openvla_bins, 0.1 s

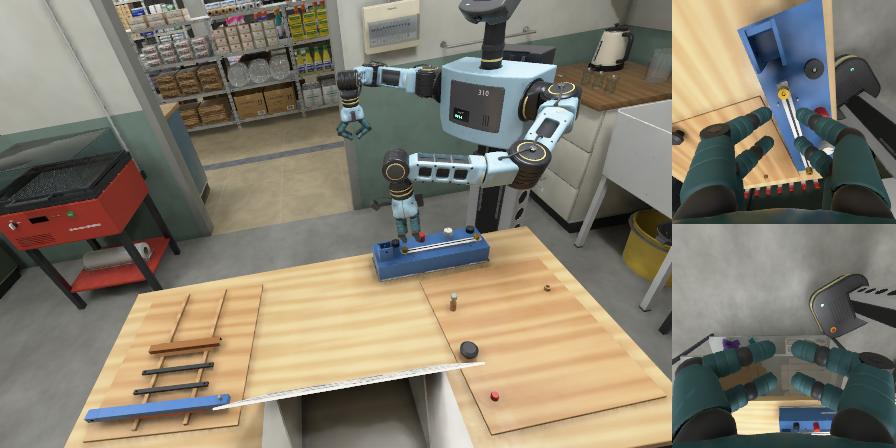R 74 -327 1316, 14 79 59, 99 -17 -1, 13, tips 19 -15 109, 19 14 109, -19 15 109, -19 -15 109. L 213 27 964, 29 78 55, 19 -61 77, 24, tips 18 20 131, 19 -20 131, -19 -19 131, -19 20 131. Base. Camera 770, -14 -79 -60

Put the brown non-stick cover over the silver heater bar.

128 128 127 128 128 128 28 128 128 128 128 128 128 128 128 128 128 128 128 128 128 128 128 128 128 53 128 128 128 128 128 128 128 128 128 128 128 128 129 125 130
